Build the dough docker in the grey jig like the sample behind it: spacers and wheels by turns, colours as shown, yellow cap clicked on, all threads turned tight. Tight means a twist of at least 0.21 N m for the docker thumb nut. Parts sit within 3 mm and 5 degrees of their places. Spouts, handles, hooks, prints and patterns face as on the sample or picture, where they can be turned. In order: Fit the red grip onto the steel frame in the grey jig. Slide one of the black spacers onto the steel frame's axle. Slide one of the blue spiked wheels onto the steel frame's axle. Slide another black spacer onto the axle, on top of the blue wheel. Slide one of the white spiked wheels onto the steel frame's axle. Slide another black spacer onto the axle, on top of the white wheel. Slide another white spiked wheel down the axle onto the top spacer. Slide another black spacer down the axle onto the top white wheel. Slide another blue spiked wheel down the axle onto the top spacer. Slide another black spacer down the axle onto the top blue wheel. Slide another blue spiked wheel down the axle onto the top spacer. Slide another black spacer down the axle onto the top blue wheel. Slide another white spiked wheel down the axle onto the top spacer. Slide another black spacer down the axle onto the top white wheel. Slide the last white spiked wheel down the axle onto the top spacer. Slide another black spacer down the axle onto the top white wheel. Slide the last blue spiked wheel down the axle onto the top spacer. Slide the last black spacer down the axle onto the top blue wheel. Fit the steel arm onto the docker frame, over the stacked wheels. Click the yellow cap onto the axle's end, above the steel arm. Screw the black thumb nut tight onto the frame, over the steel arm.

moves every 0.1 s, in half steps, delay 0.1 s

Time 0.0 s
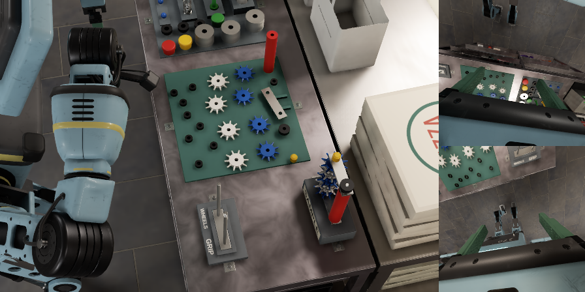C559 R456749414500600501516501401110e450723342 L440763490501600499484501599110e414732559

hold
R498494500e511506505 L500492500e520514500
R496476500500500498500e526508511 L498476500500500498500e548532494
R498458500e528498517 L498460498e559532485
R498448500500500498500e522488517 L498450500502500498500e546512480
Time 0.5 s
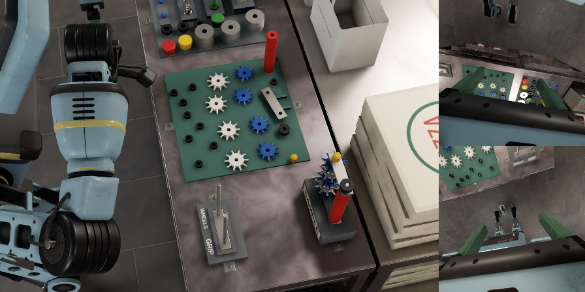C559 R455743414502600501516501401110e454724345 L439757490502600499484501599110e422736558

R498446498e510476515 L498446500e520484483
R498454498e499468506 L498454498e499466492
R500466500e492466499 L500466500e490464497
R506482501500500502500e491472495 L504482501500500502500e486472502
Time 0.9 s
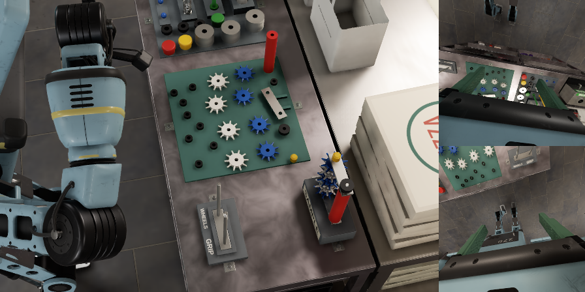C559 R454733413502600501516501401110e454717347 L439747490503600500484501599110e423731556

R508500503500500504500e497490494 L506500501499500504500e492492501
R506506501 Le496498502
L502504500
hold
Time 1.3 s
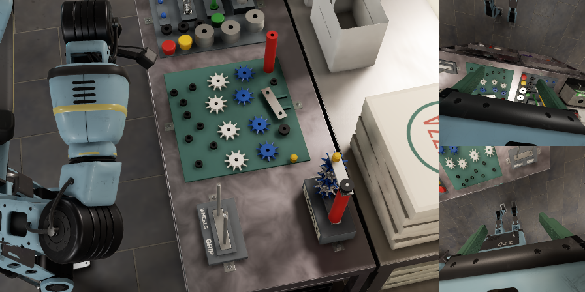C559 R456734414500600501516501401110e454716346 L440748490500600499484501599110e422730556

hold
B500499498
B501496489
B503492473
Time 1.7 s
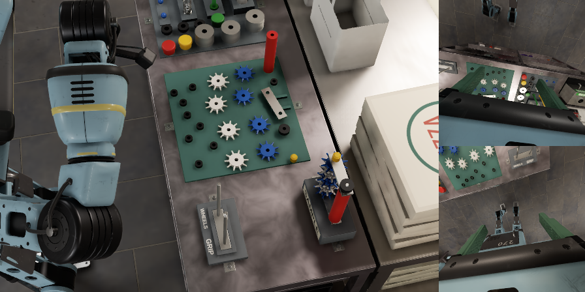C559 R455733413500600501515501401110e453716344 L441747489501600499485501599110e423729555

B504486456
B505482443
B506479435
B506478432
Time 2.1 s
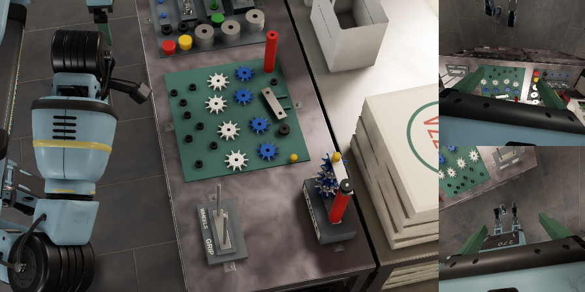C559 R454733392501600501499501400110e441716325 L451747469500600499501501600110e444729538

B506479434
B505481441
B504485452
B503489466
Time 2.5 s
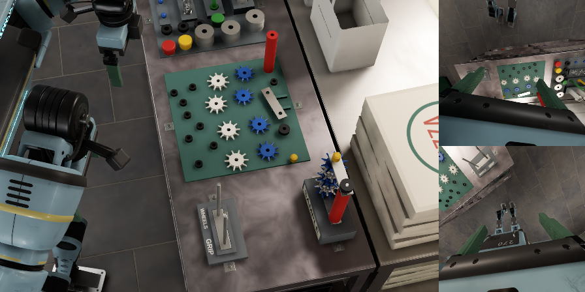C559 R448733369501600501482501402110e423716306 L459747446500600499518501598110e464729514

B502495483
hold
hold
L500500504
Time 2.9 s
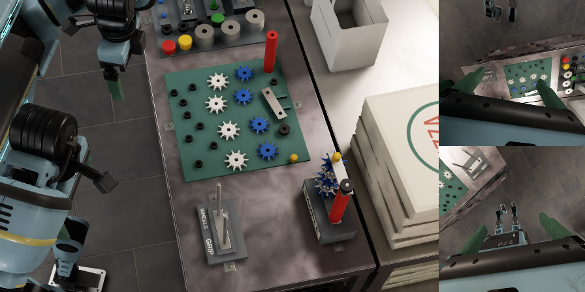C559 R447733366501600501479501402110e420716303 L460747442500600499521501598110e467729510

hold
hold
hold
hold
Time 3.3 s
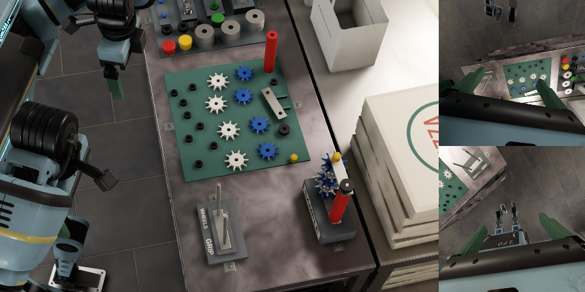C559 R447733365501600501479501402110e420716303 L460747442500600499521501598110e467729510

L516508516494484503460e484498534
L534518530487466508460e466500567
L548526543481452510460e450502587
L556530549479444511460e448514589
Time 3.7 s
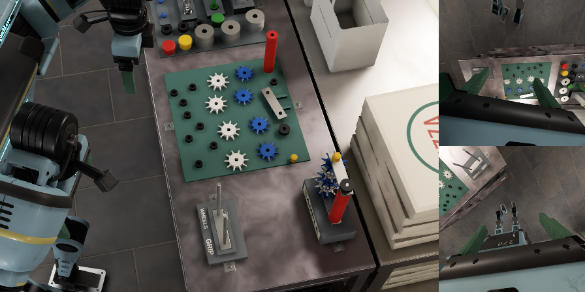C559 R447733366501600501479501402110e420715303 L466750447497600491500509600079e461729522

L563532553477442513463e455534578
L565534552477440513500e460546567
L565530550477440513500e459542559
L563528551477440511500
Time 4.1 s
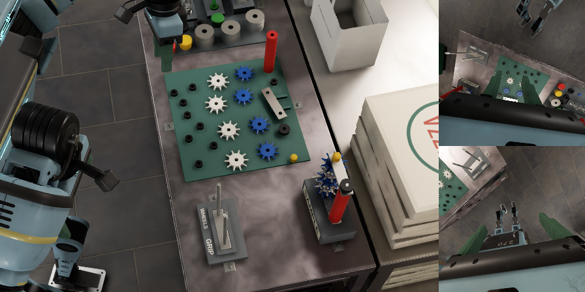C559 R447733365501600501479501402110e420716303 L480757459495596472456523587042e452738537

L565530552479440511500
L565530552479440513500
L567532552477440513500
L567530554477440511500
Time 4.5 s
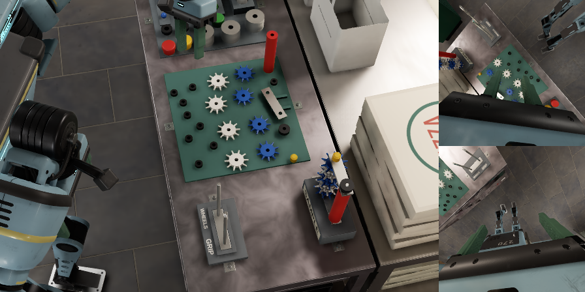C559 R447733366501600501479501402110e420716303 L494764470503590456421529554042e443745546

L567530556479440511500
L567530554479440513500
L569530554477440513500
L571530556477440511500
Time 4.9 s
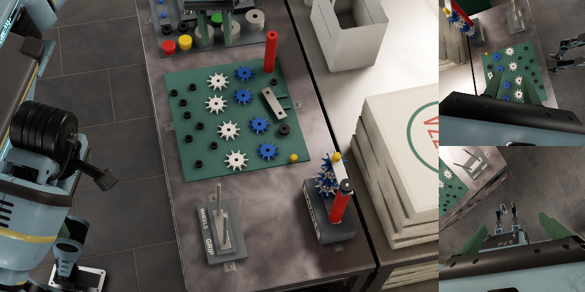C559 R447733366501600501479501402110e420716303 L509770482517582445404526509042e437750550

L570530558479440511500
L570530558479440513500
L570530558479440513500
L570530558479440511500
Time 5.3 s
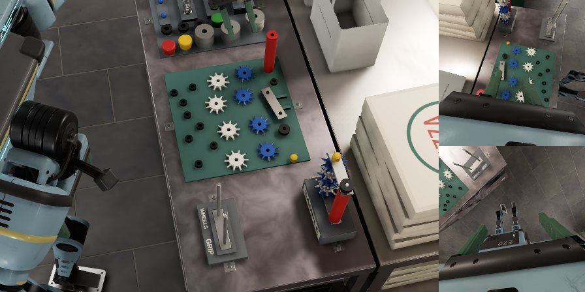C559 R447733366501600501479501402110e420716303 L524776495534575444408514463042e435753552

L570530560479440511500
L566530558479444511500
L554530546487464508500
L536526532494486503500
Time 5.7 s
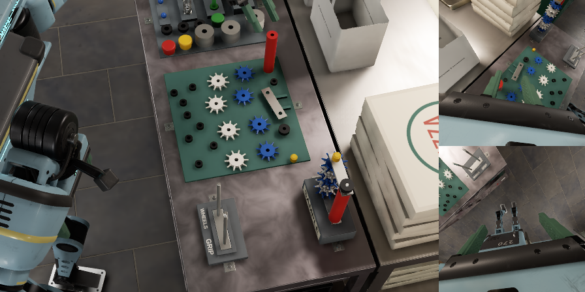C559 R447733366501600501479501402110e420716303 L538783507549571449428500431042e436755551

L520514516
L507506505
L500500500
hold
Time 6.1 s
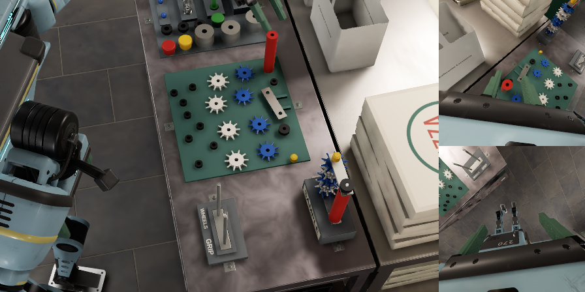C559 R447733366501600501479501402110e420716303 L540785509549571449428500430042e438755550

hold
hold
L500518504
L503536508
L503548506
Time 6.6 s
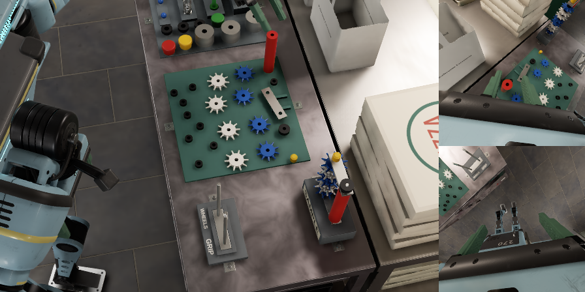C559 R447733365501600501479501402110e420716303 L540788509549571449428500430042e437756550

L500550502e500504500
L498548500
L500538500
L500526500
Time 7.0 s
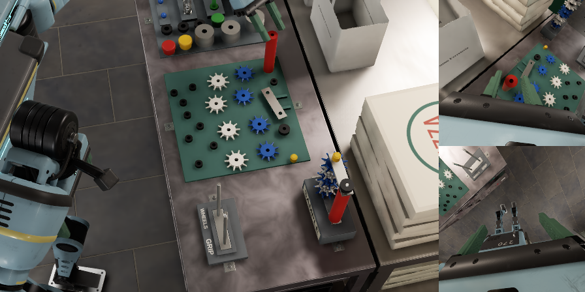C559 R447733366501600501479501402110e420716303 L541798510549571449428500430042e437758550

hold
hold
hold
hold
L500500500500500500460
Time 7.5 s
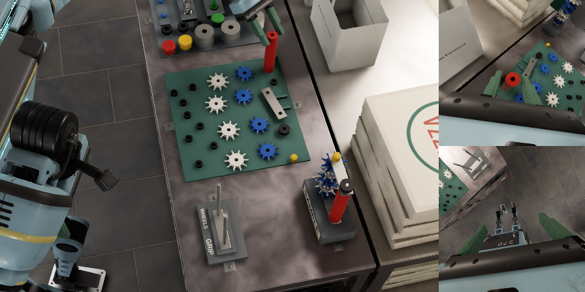C559 R447733366501600501479501402110e420716303 L541800510549571449428500430042e437758550

L500500500500500500460
L500500500500500500468
hold
L500496500
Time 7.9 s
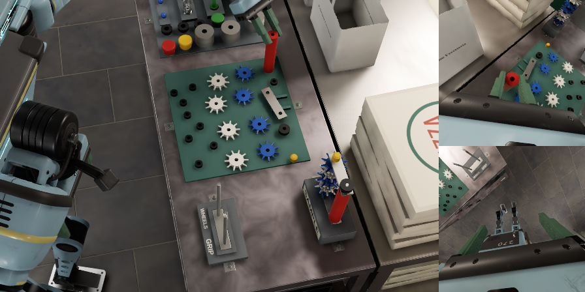C559 R447733366501600501479501402110e420716303 L541800510549571449428500430026e437758550

L500476500
L500448500
L500420498
L499404492
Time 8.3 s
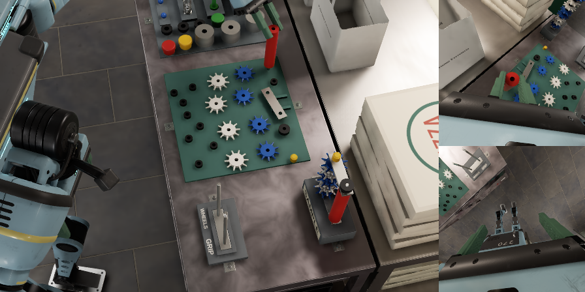C559 R447733366501600501479501402110e420716303 L541792510549571449428500430026e437757551

L498412464500502500500
L496432432500504500500
L495454408500506500500e522480485
L493470396500506500500
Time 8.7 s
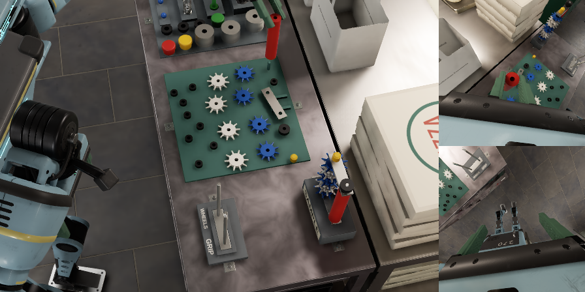C559 R447733366501600501479501402110e420716303 L540775500548571448427500432026e440753549

L493476392500506500500
L491474392500508500500
L491476392500508500500
L491478390500506500500
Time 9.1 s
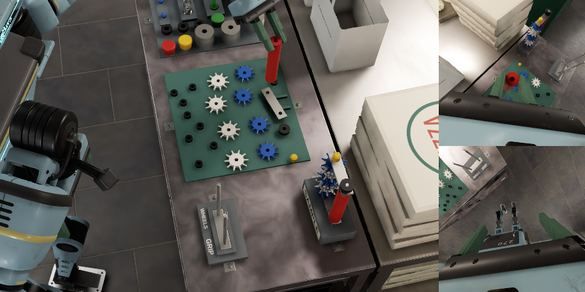C559 R447733366501600501479501402110e420716303 L538770477545571446424500435026e446750544

L493478392500506500500
L493476392498506498500e543478454
L491476392498506498500e542476450
L491476392500506500500e542472445
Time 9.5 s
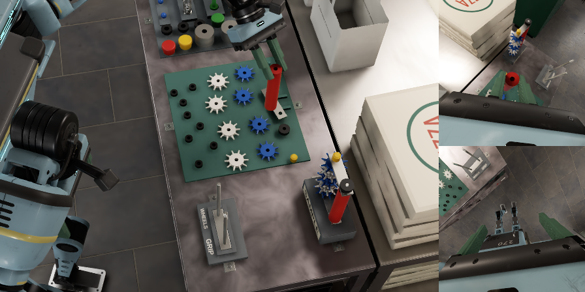C559 R447733366501600501479501402110e420716303 L536764451543570444420500439026e458745533

L491478392500508500500
L493474392500508500500
L493478392500506500500
L493476392500506498500
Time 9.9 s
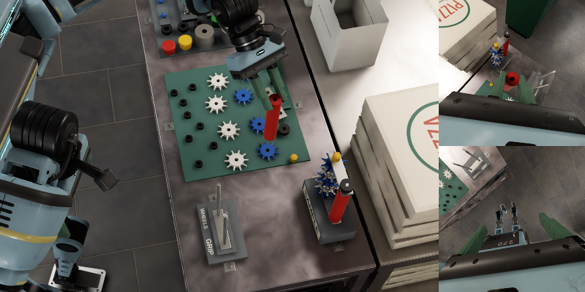C559 R447733366501600501479501402110e420716303 L534759427539571442417500444026e467740518

L491476392500506498500
L489476395500506500500e526474420
L483478395500506500500e520474421
L473480397500506500500e515476424
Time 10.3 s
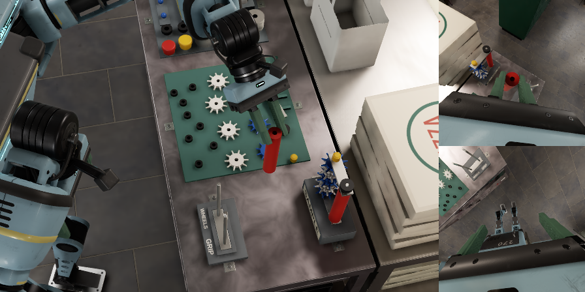C559 R447733366501600501479501402110e420716303 L532755407537571440415500447026e472736506

L452484407498506498500e509478440
L438494421498506498500
L443508447
L462512468
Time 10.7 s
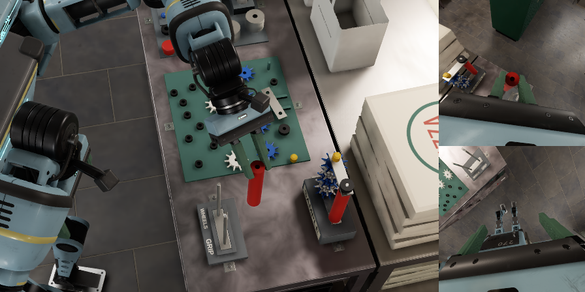C559 R447733365501600501479501402110e420716303 L521753387535570438413500451026e474731492

L482510486
L493504495
hold
hold
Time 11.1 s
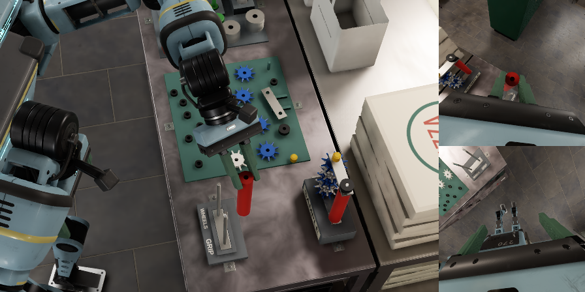C559 R447733366501600501479501402110e420716303 L518755385535570438413500451026e474731491

hold
L496500500
L490500501
L488500501
L488500501498500500500
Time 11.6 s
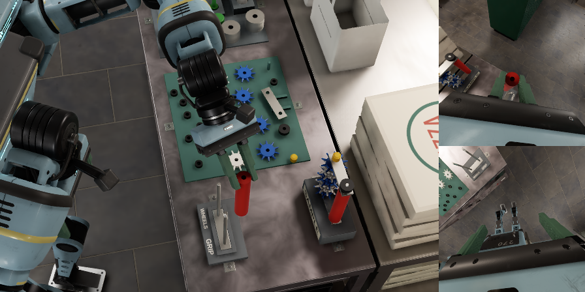C559 R447733366501600501479501402110e420716303 L517755385535570438413500451026e474731492

L488500503
L490500503498500500500
L490500501498500500500
L488500501498500500500
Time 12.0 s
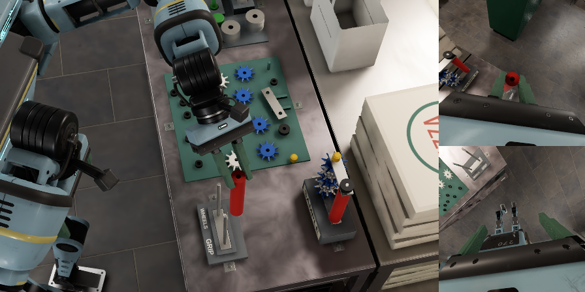C559 R447733366501600501479501402110e420716303 L514755386535569437413499451026e473731493

L488500501498500500500
L488500501
L488500501498500500500
L488500501498500498500
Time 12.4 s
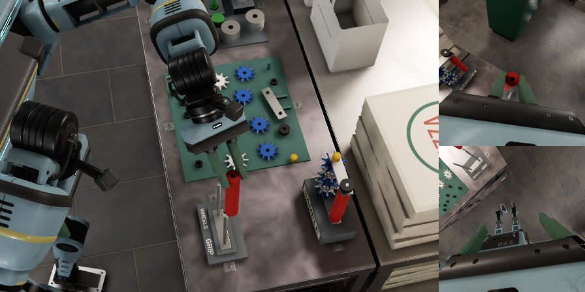C559 R447733366501600501479501402110e420716303 L512755386535569436413498451026e473731495

L490500501498500498500
L488502501498500500500
L490504501498500500500
L494506501
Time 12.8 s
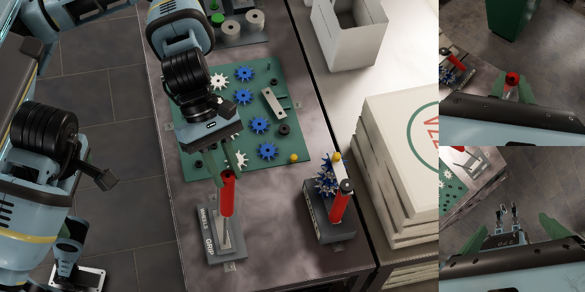C559 R447733366501600501479501402110e420716303 L509756386535567435413498451026e473732497

L498510500
L500512500
L500512500
L500510502
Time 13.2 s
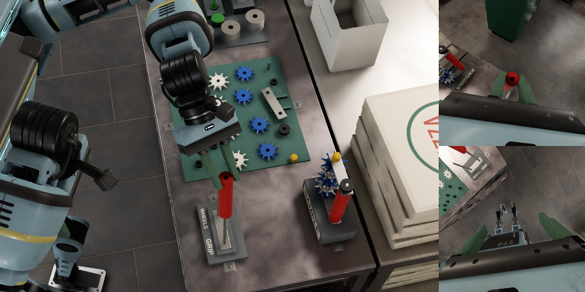C559 R447733366501600501479501402110e420716303 L509758386535567435413498451026e473732497

L500512502
L500512502
L500512502e499498504
L498512502
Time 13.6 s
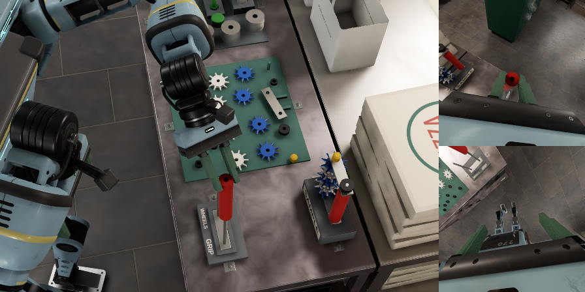C559 R447733366501600501479501402110e420716303 L509760387535567434413498451026e473733498

L498512500
L500510500
hold
hold
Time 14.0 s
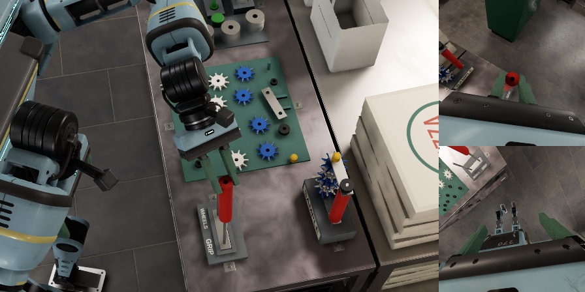C559 R447733366501600501479501402110e420716303 L509762386535567435413498451026e473734498

hold
L501502494508500501500
L502508486514500502500
L501524488
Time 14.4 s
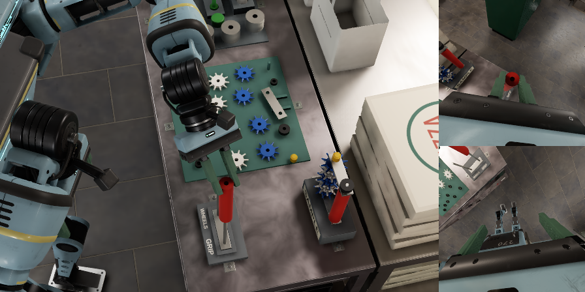C559 R447733366501600501479501402110e420716303 L509763385534571438413500451026e474733494

L501544496
L500566500
L500580500
L500590500e508538503
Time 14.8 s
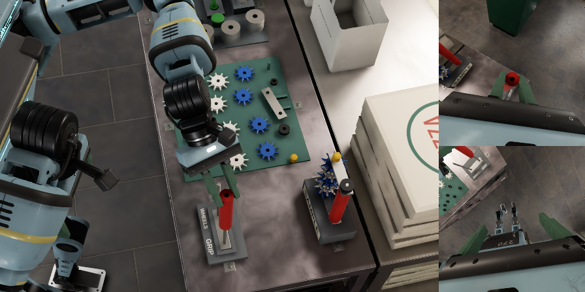C559 R447733366501600501479501402110e420716303 L510776384534571439413500451026e475739494

L498588500e506536501
L498578500e506536499
L498562500e504530500
L498548502
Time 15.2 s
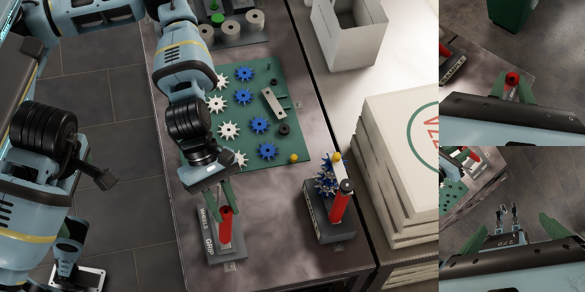C559 R447733366501600501479501402110e420716303 L510793384534571439413500451026e477746494

L500526500
hold
L500502500
hold
